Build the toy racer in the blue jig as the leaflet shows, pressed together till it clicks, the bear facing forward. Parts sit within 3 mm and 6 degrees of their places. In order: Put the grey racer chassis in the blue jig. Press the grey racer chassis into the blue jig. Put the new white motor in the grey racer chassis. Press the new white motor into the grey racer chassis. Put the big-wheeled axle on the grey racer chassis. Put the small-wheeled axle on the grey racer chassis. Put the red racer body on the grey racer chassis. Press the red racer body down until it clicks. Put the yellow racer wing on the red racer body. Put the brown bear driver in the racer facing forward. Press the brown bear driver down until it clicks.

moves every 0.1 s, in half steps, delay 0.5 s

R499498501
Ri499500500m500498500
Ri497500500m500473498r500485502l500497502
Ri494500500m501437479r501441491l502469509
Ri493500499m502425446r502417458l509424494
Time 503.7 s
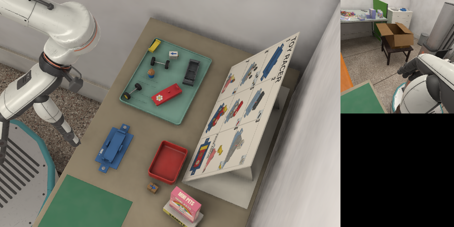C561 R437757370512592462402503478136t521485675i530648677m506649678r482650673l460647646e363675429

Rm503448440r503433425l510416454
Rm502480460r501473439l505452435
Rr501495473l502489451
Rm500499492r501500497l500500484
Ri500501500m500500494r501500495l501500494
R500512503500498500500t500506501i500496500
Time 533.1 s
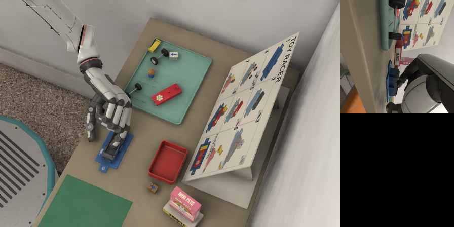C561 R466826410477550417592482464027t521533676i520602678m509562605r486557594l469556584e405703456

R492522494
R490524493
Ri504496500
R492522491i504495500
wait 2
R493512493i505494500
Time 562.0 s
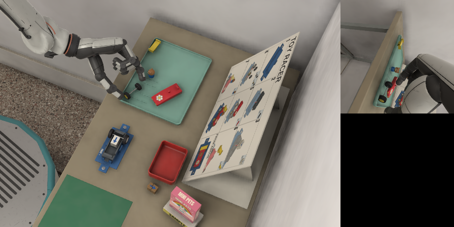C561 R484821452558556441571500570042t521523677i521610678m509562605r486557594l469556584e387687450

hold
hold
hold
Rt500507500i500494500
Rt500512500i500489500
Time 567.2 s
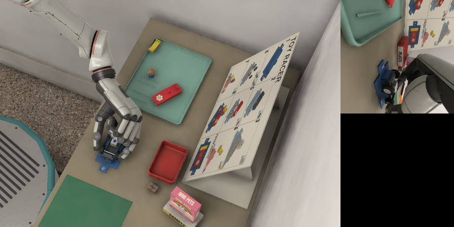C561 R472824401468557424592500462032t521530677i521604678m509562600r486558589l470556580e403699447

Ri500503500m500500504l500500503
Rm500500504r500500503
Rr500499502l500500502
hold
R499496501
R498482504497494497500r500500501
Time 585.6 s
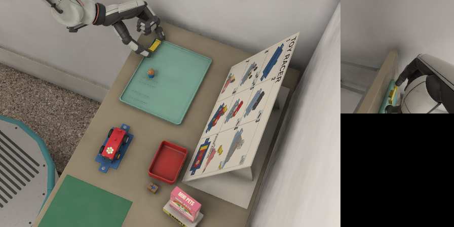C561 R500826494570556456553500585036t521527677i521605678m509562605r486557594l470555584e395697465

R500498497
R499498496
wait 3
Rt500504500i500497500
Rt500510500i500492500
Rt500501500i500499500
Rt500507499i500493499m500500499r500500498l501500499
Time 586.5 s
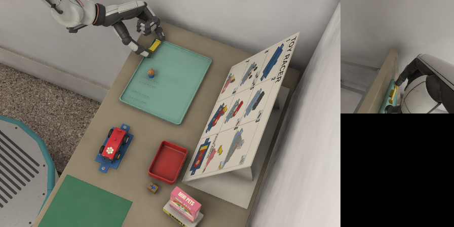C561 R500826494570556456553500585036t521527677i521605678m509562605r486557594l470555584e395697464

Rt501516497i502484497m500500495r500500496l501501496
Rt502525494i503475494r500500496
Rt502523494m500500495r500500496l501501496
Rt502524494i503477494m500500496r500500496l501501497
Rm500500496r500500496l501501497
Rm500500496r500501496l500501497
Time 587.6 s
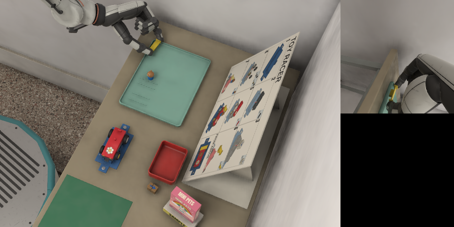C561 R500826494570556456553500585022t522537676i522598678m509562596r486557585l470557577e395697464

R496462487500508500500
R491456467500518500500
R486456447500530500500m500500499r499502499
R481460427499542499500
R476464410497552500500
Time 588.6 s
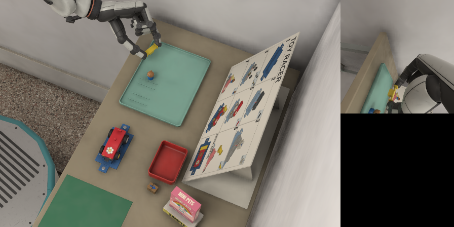C561 R495814476553557437577499564023t522537676i522598678m509564589r485561579l469560572e386690461

R474488390496560501500
R477494390496560501500
R477498393496558501500
R479504405497550500500
R481512419497542500500
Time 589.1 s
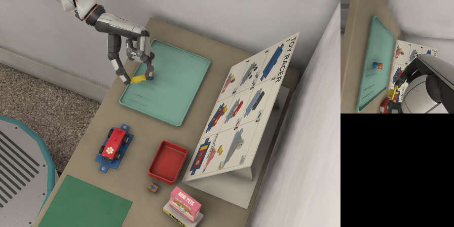C561 R487809446513558420599499515023t522537676i522598678m509564589r485561579l469560572e387689458

R488522443497530500500
R494528467496516501500
R496518487
R496504496499502501500
hold
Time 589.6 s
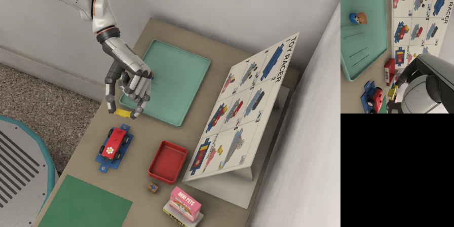C561 R479810420473558423594500467023t522537676i522598678m509564589r485561579l469560572e396694453

R499498499
R500500500
R500502500499498499500
R497506500499496499500
R497510500499498499500
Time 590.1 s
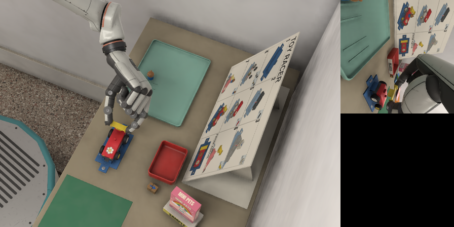C561 R478813416467557425592501460023t522537676i522598678m509564589r485561579l469560572e400697452

R497512500
R499512499
R499508499
R499504499
hold
hold
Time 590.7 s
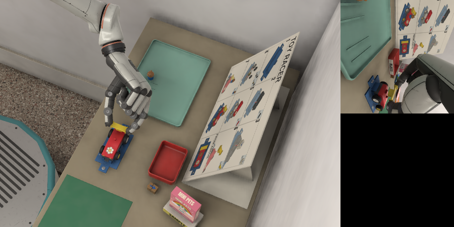C561 R478815416468556423592499461023t522537676i522598678m509564589r485561579l469560572e401699453

R497504500503504492500t504527492i503474492
R496510498506508483500t504530491i503471491
R496514498508510482500t505531491i504471491
R496516498508510485500t507531491
R494518497507508488500t510530491i505470491
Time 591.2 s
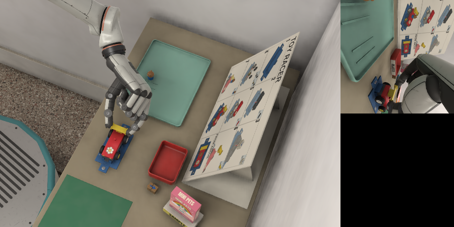C561 R478817416468556423592499461023t521536676i522597678m509564589r485561579l469560572e402699453

R494520497506506492500t509530491
R494520497504504496500
R494518497501502499500
R494512497498496507500
R497508497497492514500
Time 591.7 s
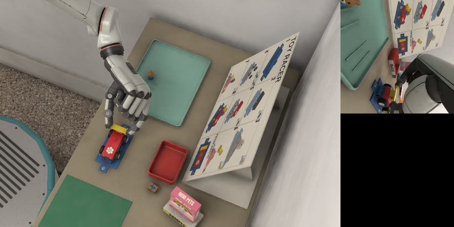C561 R478818416471563428589489455022t514537676i521597677m509564589r485561579l469560572e402699453

R497504497495492515500
R497500497497494514500
R497500497500496508500
R497500497500498503500t505530491
hold
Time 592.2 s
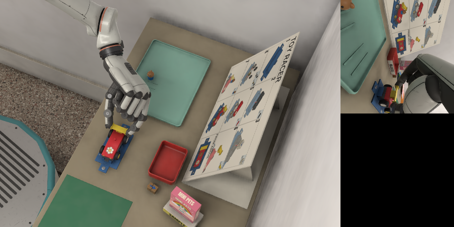C561 R478819416471563428589489455022t514538675i521598677m509564589r485561579l469560572e402699453

hold
Rt501516497i502485497
Rt501500500i500499500
Rt500499500i500501500
Rt500499500i500501500
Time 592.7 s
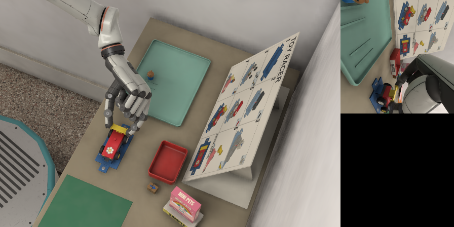C561 R478818416469559425591495459024t518536676i521598678m509564589r485561579l469560572e402699453

Rt500499500i500502500
R499500499t500498500i500502500
Rt502492500i500506500m500499506r500498505l501498505
Rt503493500m500499508l500498504
Ri501503500m500499508r500498509l501497508
Rt502499500m499500509l500499505
Rm499500508r500501505l500500504
Rm500500506r500500503l501500502
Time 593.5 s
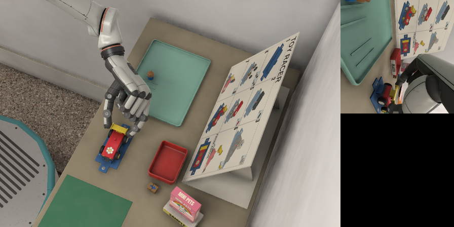C561 R478818416469559425591496459030t518531676i521603678m509563590r485560581l469559573e402699453

R499488501500498500500r500500503l501500502
R500470506500494500500r500499502l501500502
R501460516500484500500r500499502l501500502
R503464530500470500500
R507472543500458500500r500499501l501499501
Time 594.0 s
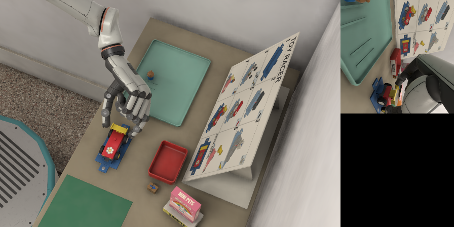C561 R478818416469559425591496459036t521527676i522606678m509562604r486559591l469556582e402699453

R510480551497448500500l500499501
R512488554497442500500
R511494556500440500500
R511496553500440500500
R511500550500440500500
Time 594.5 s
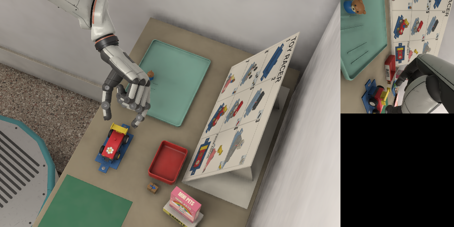C561 R481810422486558420598496480036t521527676i522606678m509562605r486557594l470556584e393691452

R513502549501442501500
R511504544501448501500
R511504539501450501500
R512506536501452501500
R510506534501454501500
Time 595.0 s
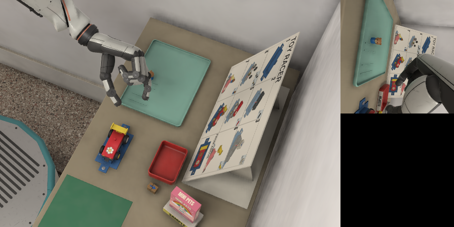C561 R487808437531556423594496535036t521527676i522606678m509562605r486557594l469555585e382684450

R512508536501454501500
R513510534501454501500
R515512533501454501500
R513512532501456501500
R513516529501458501500
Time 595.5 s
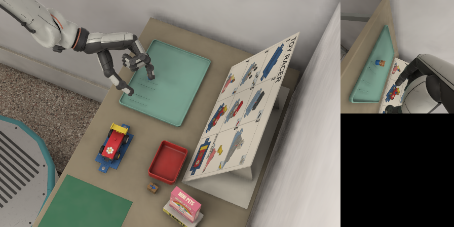C561 R492809450562555444568499573036t521527676i522606678m509562605r486557594l469555585e380682444

R515520527501458501500
R511530523501466501500
R508536514501478501500
R504526507503488500500
hold
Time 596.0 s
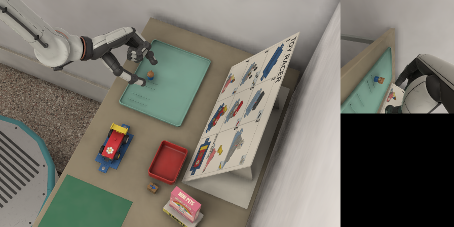C561 R496812461579555473532501595036t521527676i522606678m509562605r486557594l469555585e385684439

R500498500
hold
hold
hold
Rt508513501i506488500m498498490r500498492l501499493
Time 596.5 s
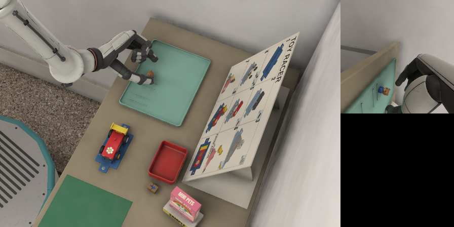C561 R498819465582556488515500599036t521527676i522606678m509562605r486557594l469555585e393689436

hold
Ri506489500m499497491r500498492l501499494
Rm500497494r500498496
Rt501501500r500499497
hold
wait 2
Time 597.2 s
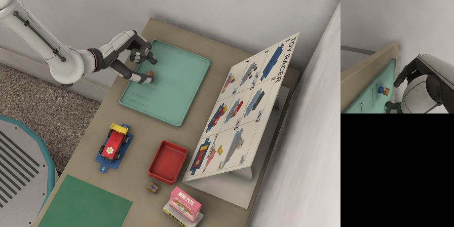C561 R498819465582556488514500599018t528538677i527595678m507560596r486555587l470554578e393689436

hold
R497506500500498500500
R497514500500494500500
R499518499
R499518499
R499514499
R499510499
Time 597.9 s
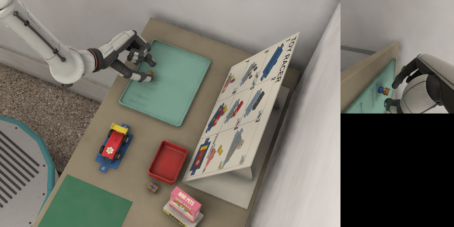C561 R498819465582556488514500599013t529540677i530592678m508558591r486553584l470554577e394689436

hold
R499500501
hold
hold
Rt500507500i500491500
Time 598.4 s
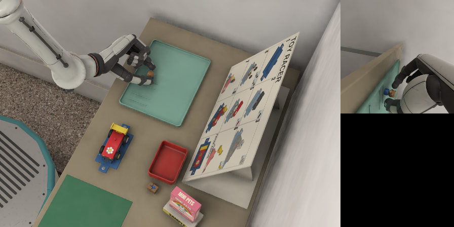C561 R498824465582556490512500599013t529540677i530592678m508558591r486553584l470554577e397692435

hold
hold
Rt500503500i500497500
R499498499t500505499i500495499
Rt499506499i500494499
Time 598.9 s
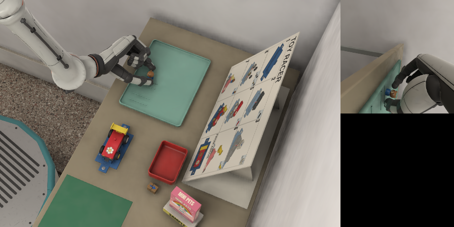C561 R498825465582556490512500599013t529540677i530591678m508558591r486553584l470554577e397692436

Rt499508498i500493498
Rt500509498i500492497
Rt501510498i500491497
Rt502510497i499491496
hold
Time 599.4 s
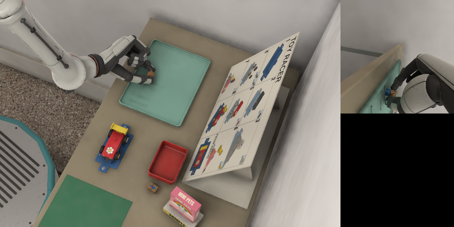C561 R498824465582556490512500599003t529546677i530584679m508558591r486553584l470554577e397692436

hold
R496478496500498500500
R495460489500494500500
R488452473500484500500
R482458457501474501500
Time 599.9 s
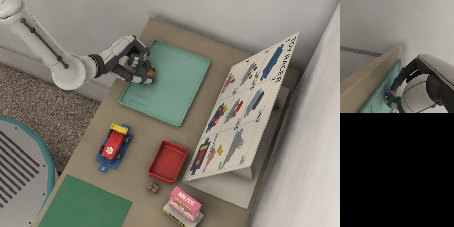C561 R498824465582556490512500599002t529547677i530583678m508558591r486553584l470554577e397692435

R478464438501466501500
R475468427500458500500
R470472416500452500500
R465476401501444501500
R464482394500438503500
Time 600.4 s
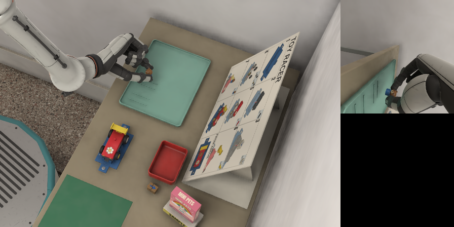C561 R496816460583556500500500600002t529547677i530583678m508558591r486553584l470554577e391688430

R464484388499436501500
R464490391499438501500
R467494397500440503500
R472500406499442501500
R474508414499448501500
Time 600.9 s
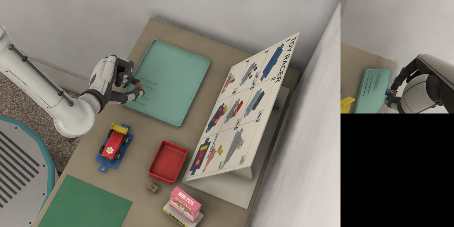C561 R487808439574555539454500589002t529547677i530583678m508558591r486553584l470554577e393692412

R478520436499460501500
R486532459500474500500
R492530480500486500500
hold
hold
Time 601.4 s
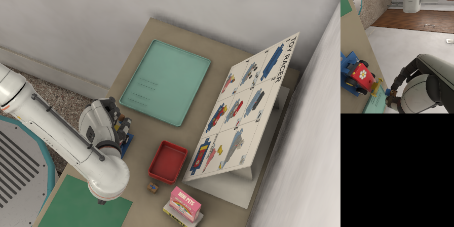C561 R477806413542556572414500551002t529547677i530583678m508558591r486553584l470554577e404711396

R500498503499500499500
hold
hold
hold
hold
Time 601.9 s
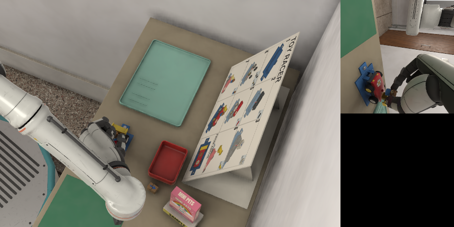C561 R475812407532556577408499539002t529547677i530583678m508558591r486553584l470554577e409720393

hold
R498498504
hold
R499500501
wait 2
R497500503499508501500
R496504501499514501500
R496508501497510500500
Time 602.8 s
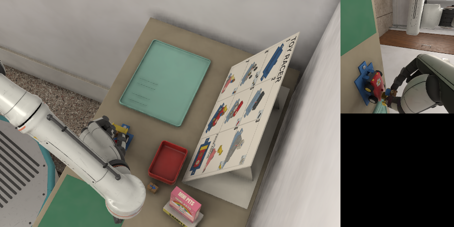C561 R475812407532556576408500539002t529547677i530583678m508558591r486553584l470554577e409720393

R496512501
R499512501
R499510501500500500500
hold
hold
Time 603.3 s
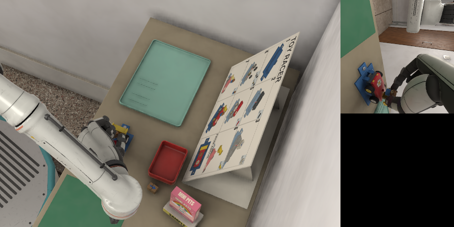C561 R475813407537557574411499545002t529547677i530583678m508558591r486553584l470554577e407717393

hold
Rt505488500i500509500
Rt508481499i499509500
Rt509478498i498509500
Rt500497500i500506500
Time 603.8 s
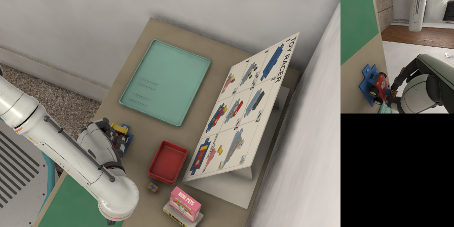C561 R475815407537557573411500545002t529547677i530583678m508558591r486553584l470554577e407718392

Rt494508501i501501500
Rt493512501i501499500
hold
Rt498504500i500498501
hold
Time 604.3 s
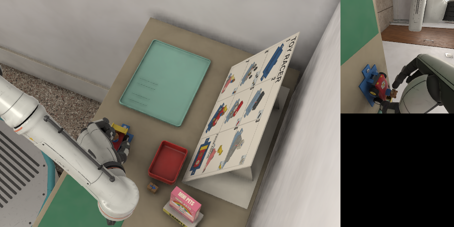C561 R475815407537557573411500545027t537527676i529593677m508558591r486553584l470554577e407718392

hold
hold
hold
R500484500t492500500i492504500m501504515r500504510l500502508
R501470499501500501500t492505499i492499499m501504513r500504509l500502507
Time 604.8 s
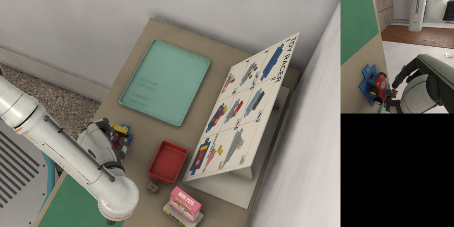C561 R475815407537557573411500545013t530540677i530592678m508558591r486553584l470554577e407718392

R509472492507500504500t494500500i494501500m501502508r500501505l500501504
R517486486511500509500m500501502r499501502l500500502
R522500482514500512500m500501502
R522506482515500510500
R516508488512500507500t500499500l501500500
R507508493507502504500
R501504499
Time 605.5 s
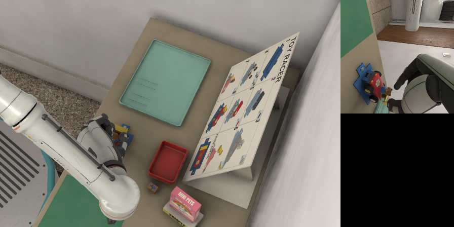C561 R476810406536556575411496545014t522542677i522593678m509560603r486556592l469555583e408721391

R500500500
hold
hold
R499502501
R497504503
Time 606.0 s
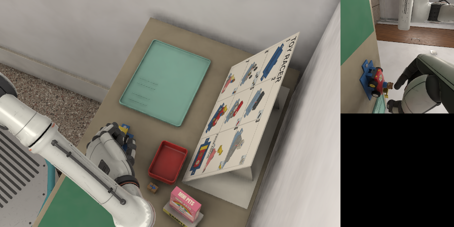C561 R480812403531551580412484545016t522540677i522594678m509562605r486557594l470555585e412733388

R498506504
R500504503
R497502503500506500500
R496502501500514500500m499500501
R494502500500518500500i501499499
R493504501500518500500i501498499
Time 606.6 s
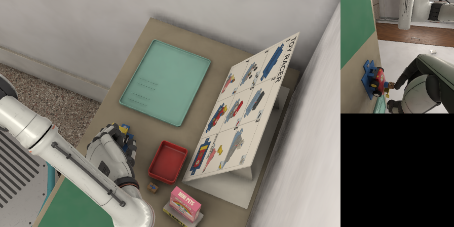C561 R480812403532551580412485545017t521540677i522594678m509562605r486557593l470555585e412734388

R494504500499510499500
hold
Ri501498500m499500500
hold
hold
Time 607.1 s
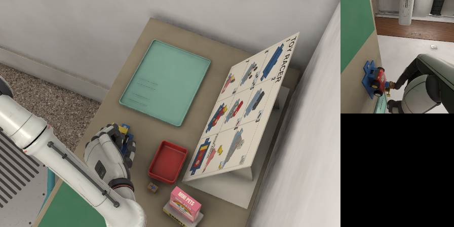C561 R480813403540551577417484554017t522540677i522594678m508562606r486557594l470555585e409728387

R500506503m499500499
R501508504i502497500m498500499
R501510504
R501512504m498500500
Rm498500500
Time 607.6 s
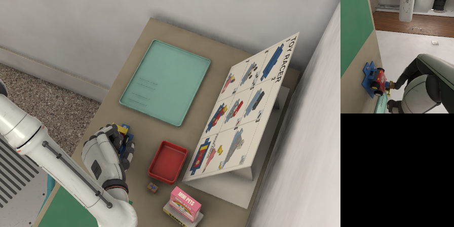C561 R480813402542551575419484556017t522540677i522594678m508562606r486557594l470555585e409727386

R501514507i502496499m497500500
hold
Ri503495499m497500500
Rm497500500
Ri503495500m496500500
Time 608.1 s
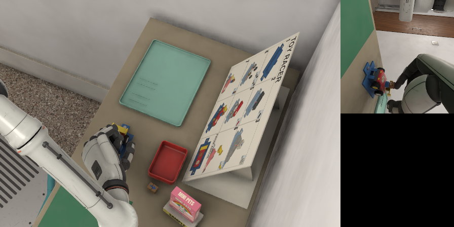C561 R480813402542550576419484556017t522540677i522595678m506562606r486557594l470555585e409728386

hold
R497512503m496500500
R496508501i500494499m497500500
R496502501r501500500
R496494498i498495499
R496484498i497496498
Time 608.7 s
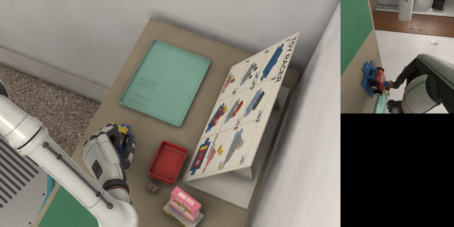C561 R480813402542550576419483556017t522540677i526594679m503562606r486557593l470555585e409728386

R497474497i496496498
R499470501i499501500r499500501
R499474501i502504501
R499484501
R499496501
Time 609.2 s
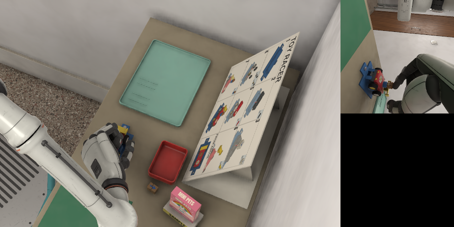C561 R479811402542551575419484556014t522540677i527590678m502561605r486557593l470555585e408726387

hold
hold
R499480501t500496500i502504500
R496458498499502499500t500490500i501510500
R493442493497502497500t500487500i500514500
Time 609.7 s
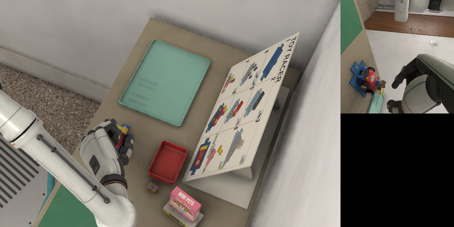C561 R479806402542551575419485556016t522540677i530592678m501561605r485557594l470555585e407723387

R488436484497502497500
R481432474497502497500r499500499
R476430465499504496500
R473442460499504496500
R473454460499504499500i499500500
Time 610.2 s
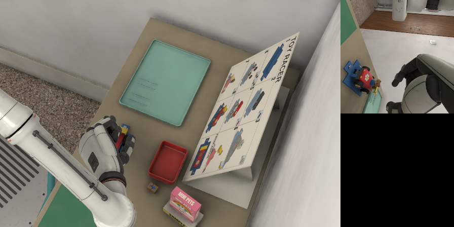C561 R479798401544551574419486557030t521531677i531603678m501561606r485557594l470555585e404718389

R477466464500504500500
R481476471501504499500
R488488484m500501500
R494496497500500500500m500501500
Ri499500500r499500500
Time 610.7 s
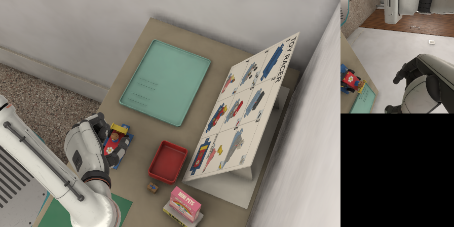C561 R473782391548552571421490561037t521526677i531608678m501562605r484557594l469555585e396708388

hold
hold
Ri499499500
hold
hold
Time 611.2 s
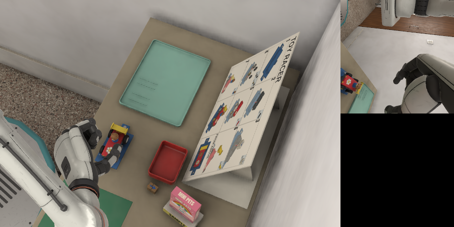C561 R471778387549551570422490562038t522526677i530608678m501562605r484557594l469555585e394707386

Ri499499500
hold
hold
Ri499499500
hold
